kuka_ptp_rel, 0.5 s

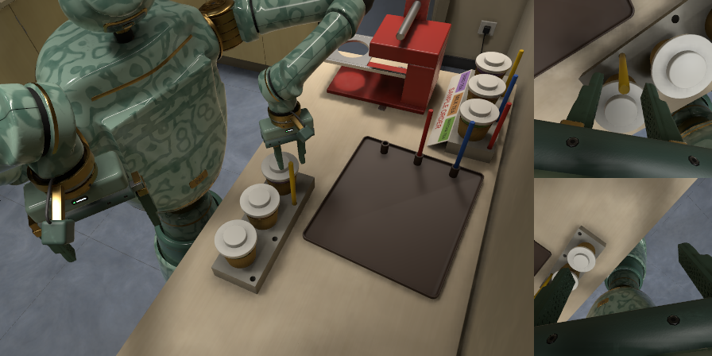R joints 148 52 -107 102 -106 137 -158, 393 -277 471, 0 0 -100, -39 -92 0, 110. L joints 108 45 -102 137 -121 93 31, 347 142 212, 10 -6 -99, -54 -84 0, 41. Torso joints 340. Base. Camera 794 -328 936, -49 42 -77, 74 66 -11

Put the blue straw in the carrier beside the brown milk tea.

R: PTP_REL {A1 0.04, A2 0.09, A3 -0.04, A4 0.01, A5 -0.03, A6 0.02, A7 -0.08}
L: PTP_REL {A1 3.87, A2 13.88, A3 -1.66, A4 -9.46, A5 1.87, A6 1.05, A7 -16.32}
L: GRIP(41.6)
